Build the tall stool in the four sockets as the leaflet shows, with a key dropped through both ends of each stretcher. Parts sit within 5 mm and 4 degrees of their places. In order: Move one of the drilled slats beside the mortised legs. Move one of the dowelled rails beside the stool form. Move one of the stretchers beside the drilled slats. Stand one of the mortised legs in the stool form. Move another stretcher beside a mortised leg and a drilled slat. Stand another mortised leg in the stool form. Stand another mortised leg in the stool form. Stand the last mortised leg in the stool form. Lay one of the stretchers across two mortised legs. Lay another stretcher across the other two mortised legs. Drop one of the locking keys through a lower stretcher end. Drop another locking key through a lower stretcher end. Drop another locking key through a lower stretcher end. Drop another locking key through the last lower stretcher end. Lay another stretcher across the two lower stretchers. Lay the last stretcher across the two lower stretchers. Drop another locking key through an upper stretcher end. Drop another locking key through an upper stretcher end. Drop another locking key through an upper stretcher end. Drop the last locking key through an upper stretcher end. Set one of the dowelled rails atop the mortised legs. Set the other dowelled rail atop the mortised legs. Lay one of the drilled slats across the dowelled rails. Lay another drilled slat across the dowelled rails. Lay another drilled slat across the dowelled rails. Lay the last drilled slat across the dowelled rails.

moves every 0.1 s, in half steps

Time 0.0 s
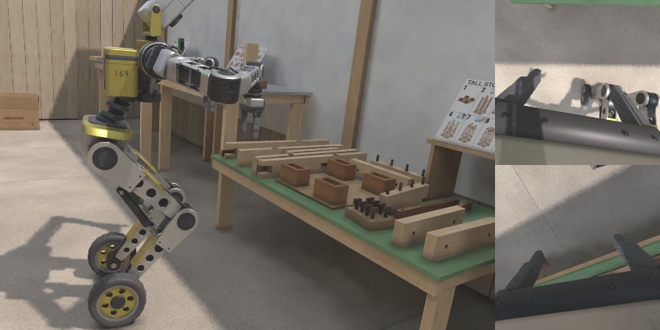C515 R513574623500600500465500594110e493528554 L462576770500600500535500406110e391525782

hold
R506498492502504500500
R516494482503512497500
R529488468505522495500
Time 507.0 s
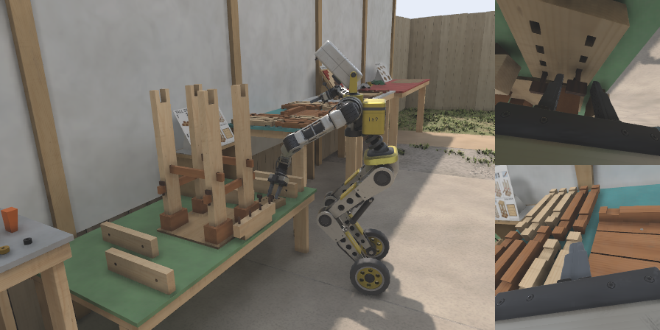C516 R610591961409537518519498598000e674584882 L524695753461582457573500432044e551609717

hold
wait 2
L500500500500500502460
L500500500500500502460
L500500502500500500467
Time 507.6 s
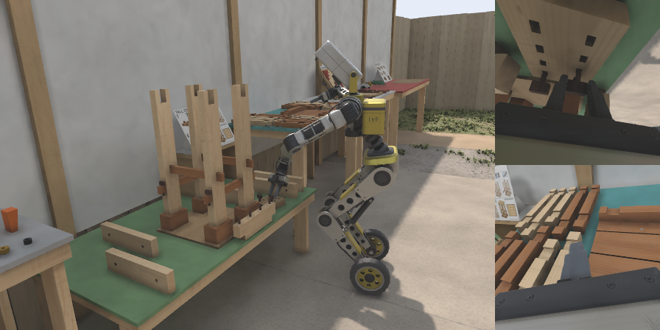C516 R610591961409537518519498598000e674584882 L524695753460581457574500432031e551609717

hold
L500498500
L500488500
L500474500e489482494
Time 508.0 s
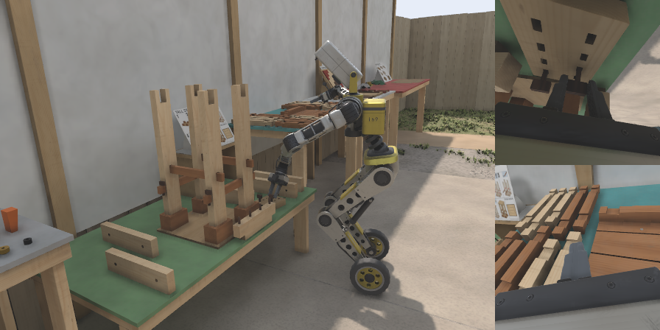C516 R610591961409537518519498598000e674584882 L524694753461581457573500432031e551609717

L500452500e482468489
L500438498
L498456500
hold
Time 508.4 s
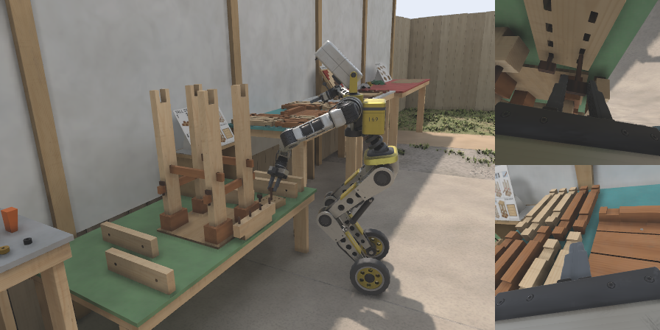C516 R610591961409537518519498598000e674584882 L524684753461582457573500432031e548603714

L500500500
hold
hold
L500500500
L501496496504500499500
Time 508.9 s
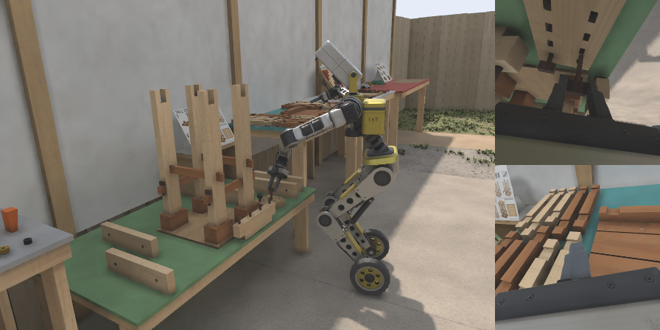C516 R610591961409537518519498598000e674584882 L524684753461582457573500432031e548603714

L502490490511498494500
L501484482518496489500
L500478474525494484500
L504470466529492483500
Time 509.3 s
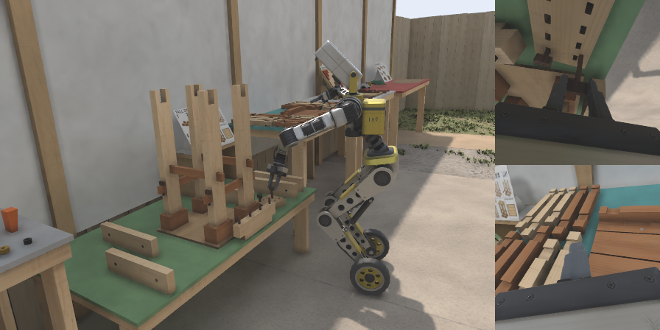C516 R610591961409537518519499598000e674584882 L524680749470590469576504435031e546599703

L502464462531490485500
L502462454531488487500
L503460446532486491500
L503456434531488497500
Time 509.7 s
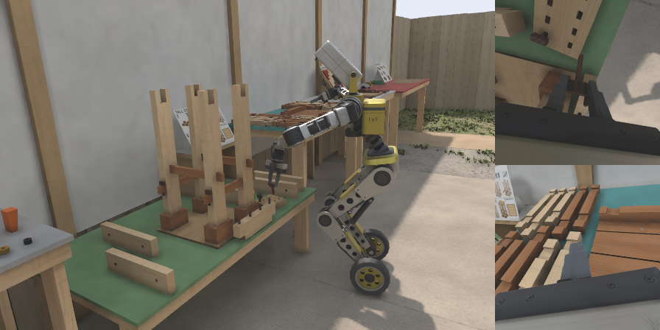C516 R610591961409537518519499598000e674584882 L525671738478597490582512444031e548593680

L503454421528490505500
L505460412520492512500
L506468406513498518500
L505476401506504525500
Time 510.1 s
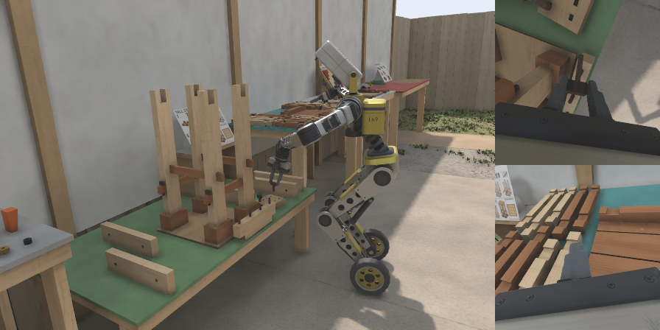C516 R610591961409537518519499598000e674584882 L526663719468595502581529449031e562586656

L505482401501510529500
L506488408497516530500
L504492416495520530500
L503496421493520527500
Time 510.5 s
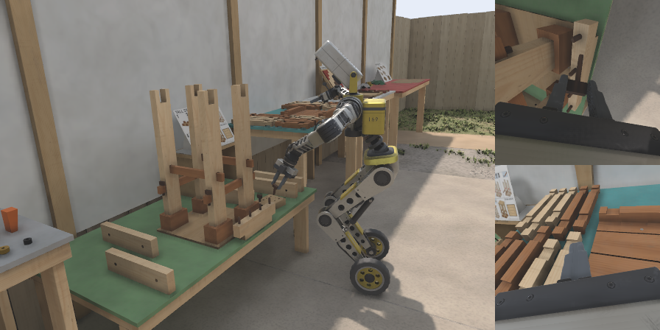C516 R610591961409537518519499598000e674584882 L527660701451587505569542441031e581580640

L502496427493522527500
L504494432492524525500
L501492435492526525500
L496492440490526523500e556476481
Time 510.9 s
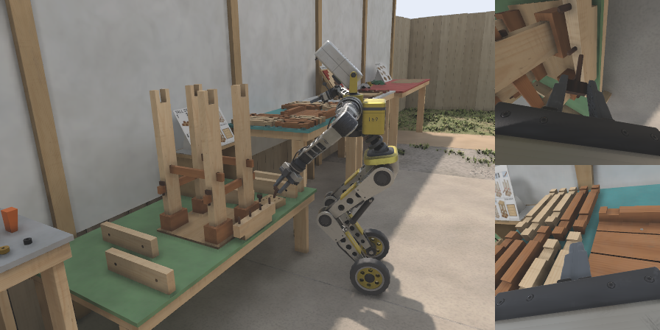C516 R610591961409537518519499598000e674584882 L527659685435575512545550426031e595573634

L496490442490526521500
L493486446490526521500
L491482448488528520500
L486478453489528518500
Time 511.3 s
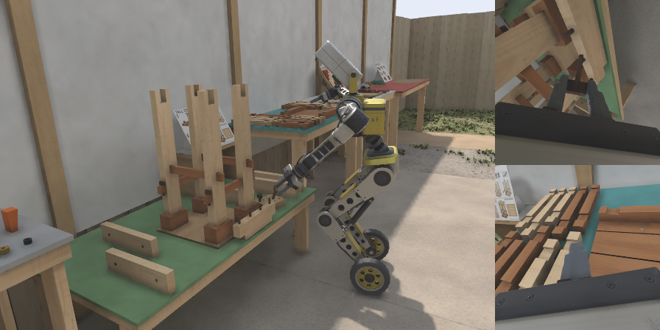C516 R610591961409537518519499598000e674584882 L526656673428566520521549415031e606569632

L485474455489528518500
L481470458487530518500
L476464461487530516500
L470456464485530514500
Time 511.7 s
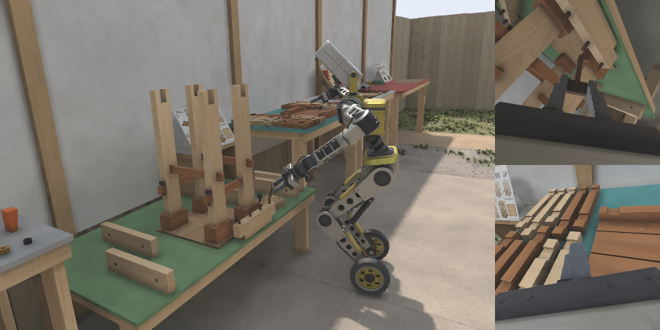C516 R610591961409537518519498598000e674584882 L521649665426560530496542409031e616572631

L465448468485528514500
L458440475484528511500
L449432479484530511500
L442428484482530509500
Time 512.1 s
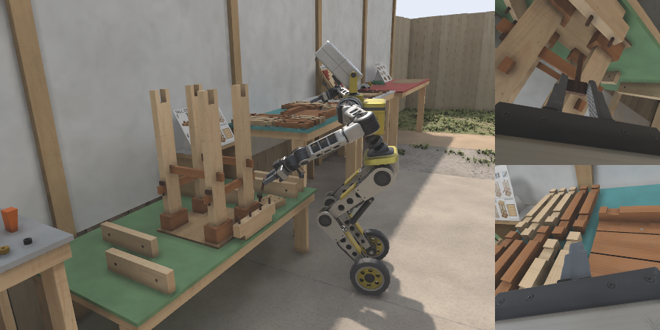C516 R610591961409537518519498598000e674584882 L511635659428557540473529408031e617573631

L437422487483526507500
L434424493481522505500
L432424496483520503500
L429426500484518499500
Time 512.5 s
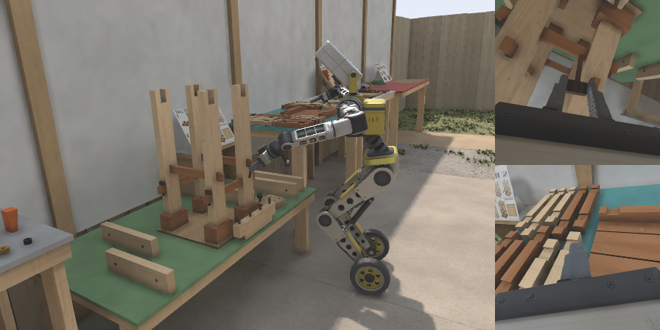C516 R610591961409537518519498598000e674584882 L497619657434561544456516411031e606572632

L427430502482516499500
L422438503480514497500
L417448500479512492500
L415464498479510490500
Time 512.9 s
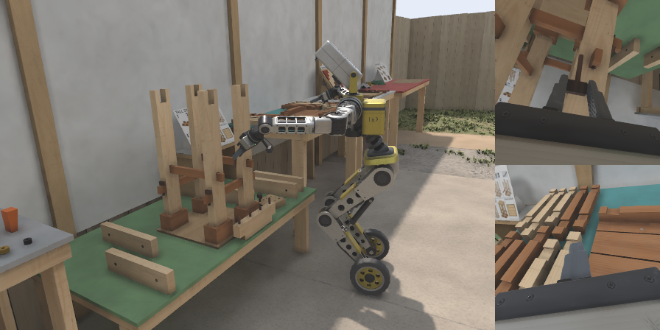C516 R610591961409537518519498598000e674584882 L480606658442570541448506415031e587573637

L417484496478508488500
L430500494480504486500
L448508495484502489500
L466510498491500494500
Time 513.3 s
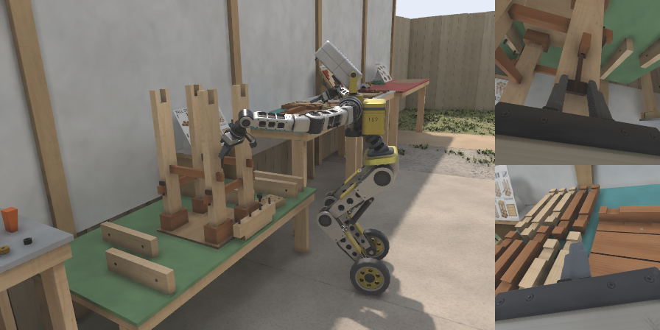C516 R610591961409537518519498598000e674584882 L468606657449579534445501417031e566573651

L472514507
L476516512498500500500
L482514511
L489508506
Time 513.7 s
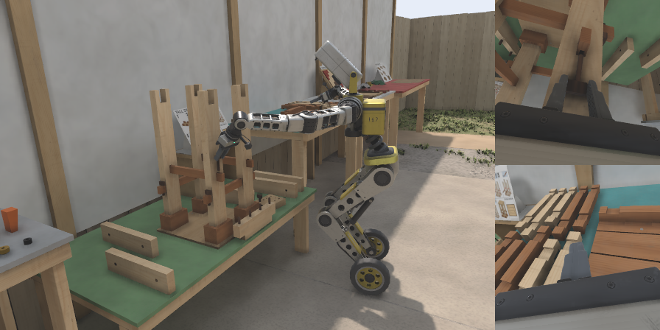C516 R610591961409537518519498598000e674584882 L463609659450580533445500417031e560573656

L495504503
hold
hold
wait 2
L500504498
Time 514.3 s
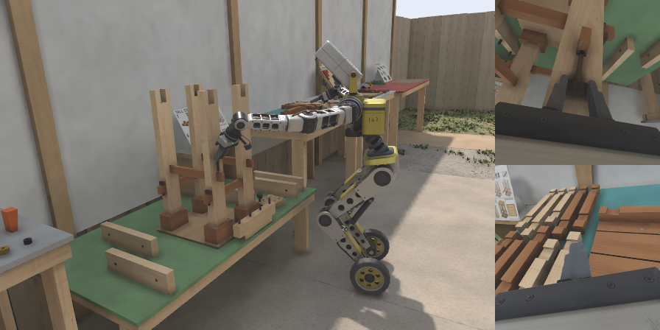C516 R610591961409537518519498598000e674584882 L462609659450580533445500417031e559573657

L500508498
L500510498
L500510500
L500512500
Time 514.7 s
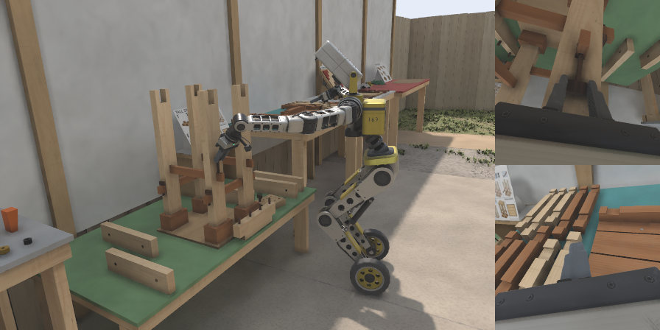C516 R610591961409537518519498598000e674584882 L462611659450580533445500417031e560574657

L500512500
hold
hold
L500512498
L500514498
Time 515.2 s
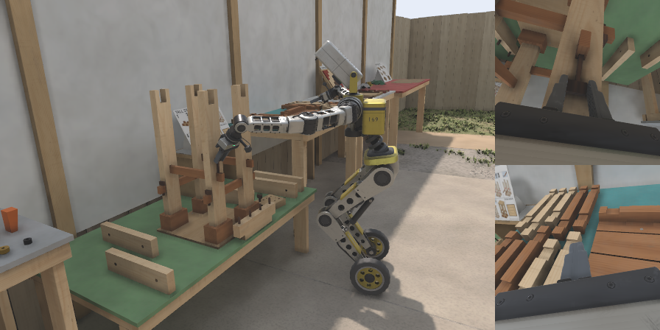C516 R610591961409537518519499598000e674584882 L462612659449580533445499417031e560575656

L500516498
hold
hold
hold
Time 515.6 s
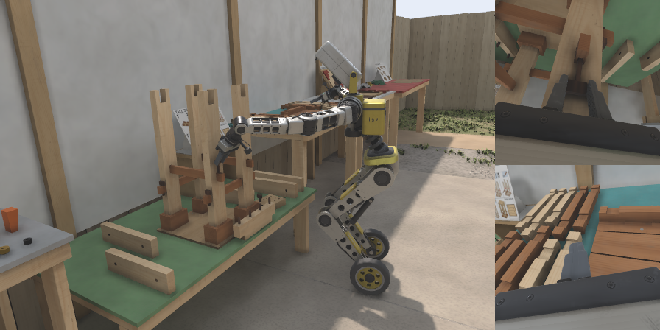C516 R610591961409537518519499598000e674584882 L462614659450580533445500417031e560575657

hold
L500516500
L502532500
L502538500
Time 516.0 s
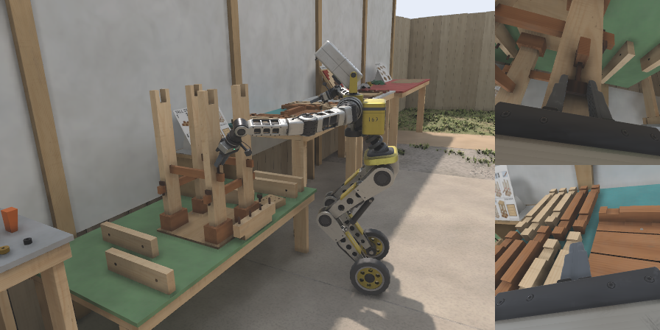C516 R610591961409537518519499598000e674584882 L462617659450580533445500417031e560576656

L500534500
L500528500
L500522500
L502514500
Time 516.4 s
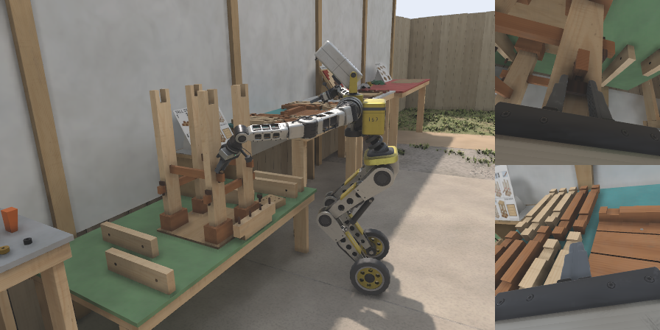C516 R610591961409537518519498598000e674584882 L462623659450580533445500417031e560579656

L500510500
hold
L500502500
hold
hold
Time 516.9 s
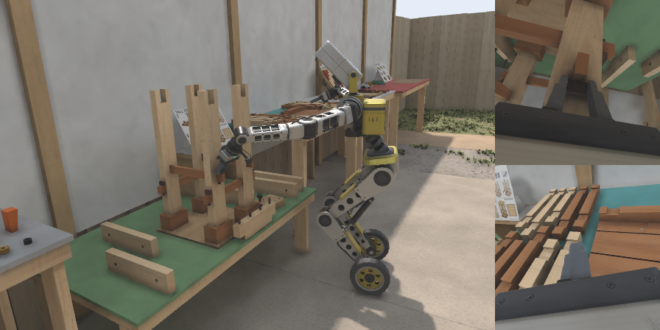C516 R610591961409537518519498598000e674584882 L462625659450580533445500417031e560579656

hold
L500500500500500500510
L500500500500500500508
L502498500
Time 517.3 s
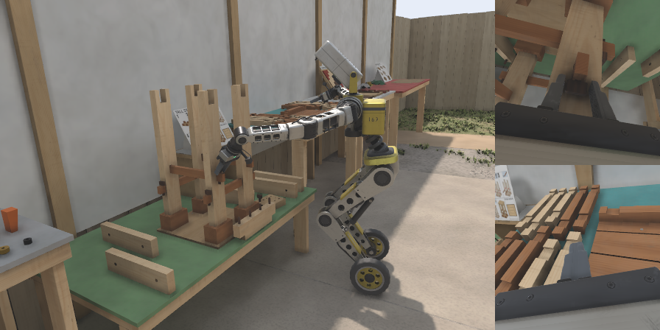C516 R610591961409537518519498598000e674584882 L462625659450580533445500417039e560579656

L507490497
L512482492
L518470487e520480477
L523464486
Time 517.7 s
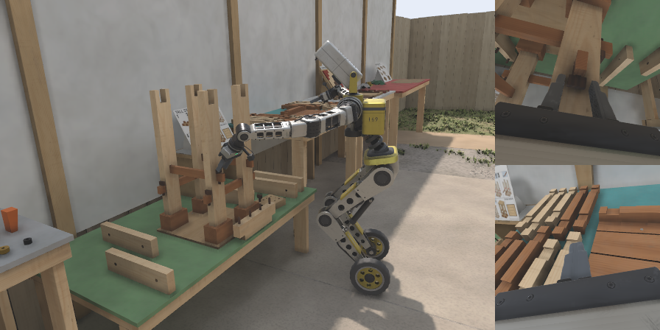C516 R610591961409537518519498598000e674584882 L465620657450580532445499416039e563577653

L516474489
hold
hold
L519498505499508496500
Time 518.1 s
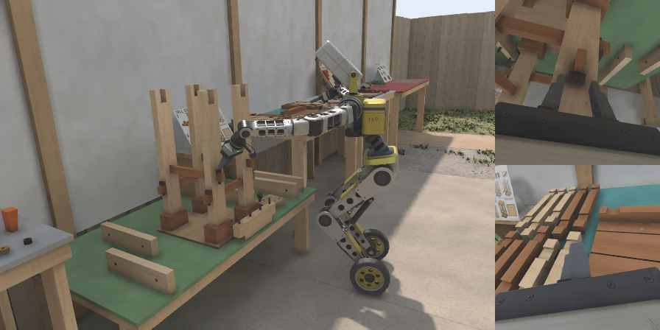C516 R610591961409537518519498598000e674584882 L467618656450580533444500417039e565576651

L541496511495516491500
L558494516494522489500
L571496522494526489500
L578498528492530488500
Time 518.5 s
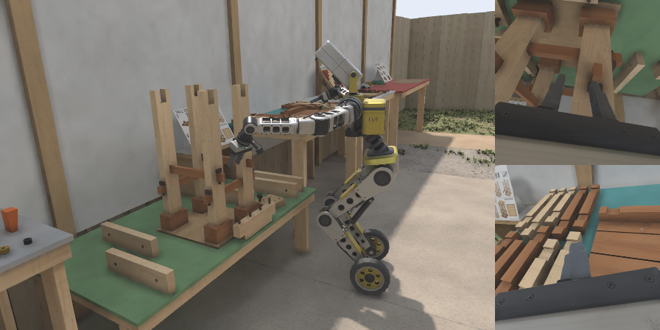C516 R610591961409537518519498598000e674584882 L480617660463585536431501428039e572575646

L580500532492532488505
L578504540492532488500
L577508548491532490500
L572514553489530492500
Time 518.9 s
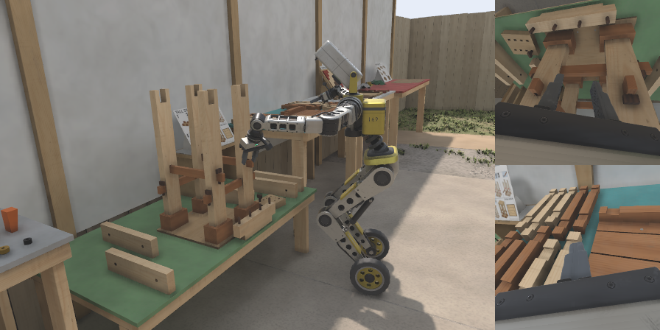C516 R610591961409537518519498598000e674584882 L497618669477590537416501445044e580574641

L568518556489530494500
L563522561491530494500
L560526567490528496500
L554534576488528498500
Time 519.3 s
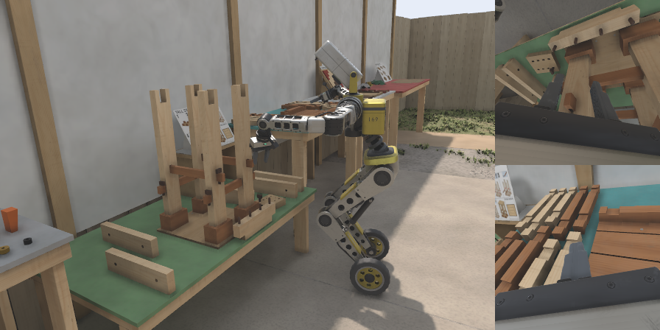C516 R610591961409537518519498598000e674584882 L510623683487594533407500464044e584574638

L551538582486530498500
L542542584486530500500
L534546585486528502500
L526548584485526504500
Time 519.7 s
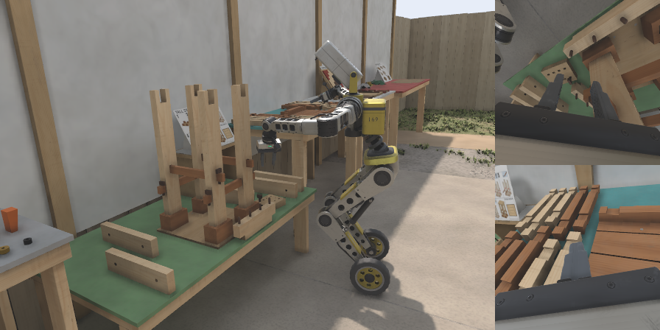C516 R610591961409537518519498598000e674584882 L519632701493597524401497485044e579576641

L518550582485524504500e445514535
L509550581483524505500e437514546
L501550579481524507500e434516554
L495554576478524508500
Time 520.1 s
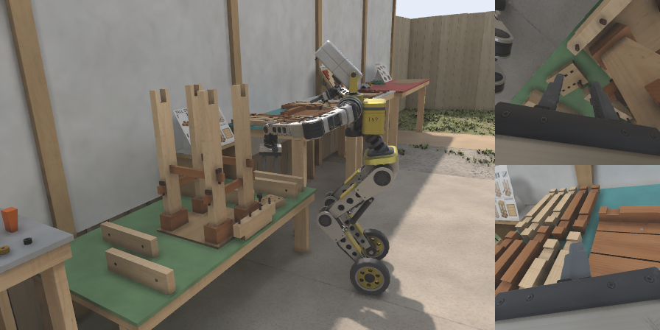C516 R610591961409537518519498598000e674584882 L520644718493599512400492504044e566579651

L489556575478524508500
L486558571476524508500
L483556564476524508500
L482552558476522510500
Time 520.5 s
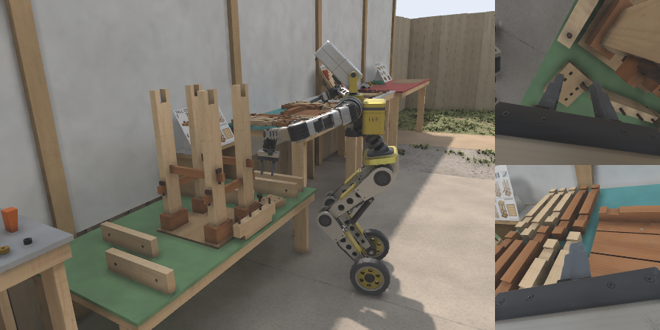C516 R610591961409537518519498598000e674584882 L517656733487599496404489524044e552585668

L483550554476522510500
L483550552476522508500
L485550552474520508500
L487548551474522510500
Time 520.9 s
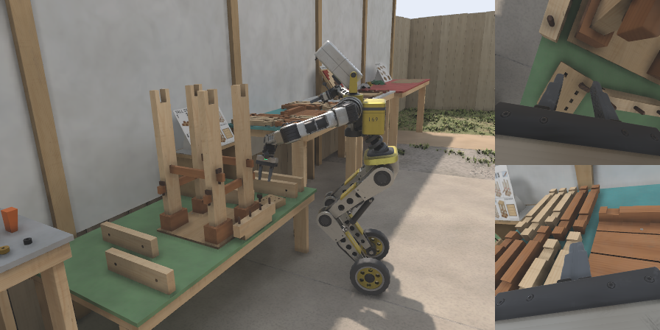C516 R610591961409537518519498598000e674584882 L514665743481596482408489539044e545591688

L490548549474522510500
L494548550474522508500
L498548550474522508500
L498546548474522508500
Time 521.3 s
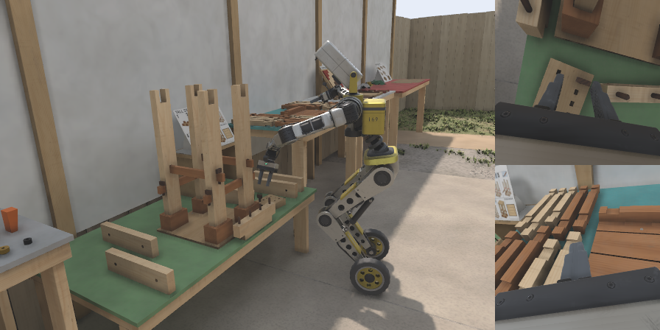C516 R610591961409537518519498598000e674584882 L512677755469589466418494557044e545597708

L499546544474522508500
L500536538481520507500
L501528531485516504500
L501514516
